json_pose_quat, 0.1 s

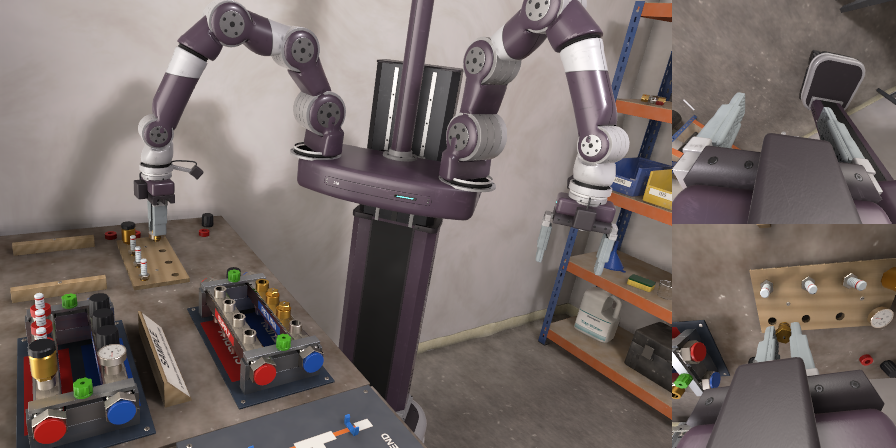R 343 -450 125, 0 -1 -100, -55 -84 1, 19. L 242 416 227, 0 0 -100, 0 -100 0, 94. Base. Camera 1235 276 600, -88 -30 -36, -35 93 10
{"right": {"position": [0.343, -0.450, 0.125], "rotation": [0.006, 0.958, -0.287, 0.003], "gripper": 0.019}, "left": {"position": [0.242, 0.416, 0.227], "rotation": [0.000, 1.000, 0.000, 0.000], "gripper": 0.094}, "base": [0.000, 0.000, 0.000]}

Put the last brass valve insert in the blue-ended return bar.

{"right": {"position": [0.350, -0.387, 0.129], "rotation": [0.002, 0.954, -0.299, 0.000], "gripper": 0.000}, "left": {"position": [0.241, 0.416, 0.227]}}
